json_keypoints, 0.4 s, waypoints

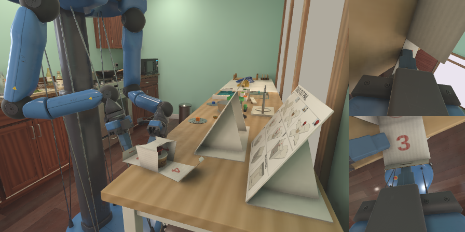R 288 -78 28, 34 4 -94, 1 -100 -3, 0. L 359 -35 15, 21 -79 -57, 15 -55 82, 0. Base. Camera 870 -608 376, -54 80 -27, 83 56 -2
{"right": {"points": [248.2, -82.3, 140.6, 288.3, -68.0, 28.0, 288.6, -88.0, 27.3]}, "left": {"points": [333.4, 60.0, 83.1, 360.5, -40.9, 23.2, 357.5, -29.9, 6.7]}, "base": [0.0, 0.0, 0.000]}

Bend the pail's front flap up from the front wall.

{"right": {"points": [283.7, -78.2, 141.8, 309.3, -67.7, 24.6, 309.3, -87.7, 24.5]}, "left": {"points": [333.5, 59.4, 80.3, 360.4, -42.2, 21.0, 356.7, -28.6, 1.1]}, "base": [-0.2, 0.0, 0.000]}
